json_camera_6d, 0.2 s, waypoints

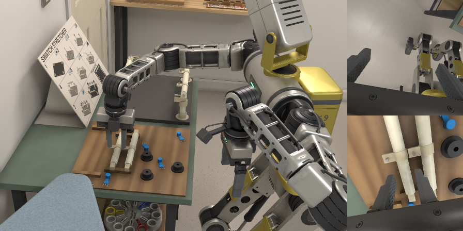R -182 90 1448, -5 85 53, 100 8 -4, 33. L 139 145 1095, -5 85 53, -11 -53 84, 110. Base. Camera 920, 5 -85 -53
{"right": {"position": [-0.182, 0.090, 1.448], "rotation": [0.076, -0.525, 0.848, 0.996, 0.080, -0.040], "gripper": 0.033}, "left": {"position": [0.139, 0.145, 1.095], "rotation": [-0.992, 0.016, -0.123, -0.113, -0.533, 0.838], "gripper": 0.110}, "base": [0.000, 0.000, 0.000]}

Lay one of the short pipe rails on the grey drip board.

{"right": {"position": [-0.185, 0.107, 1.462], "rotation": [0.083, -0.515, 0.853, 0.995, 0.090, -0.042], "gripper": 0.033}, "left": {"position": [0.138, 0.145, 1.095], "rotation": [-0.992, 0.016, -0.123, -0.113, -0.534, 0.838], "gripper": 0.110}, "base": [0.000, 0.000, 0.000]}
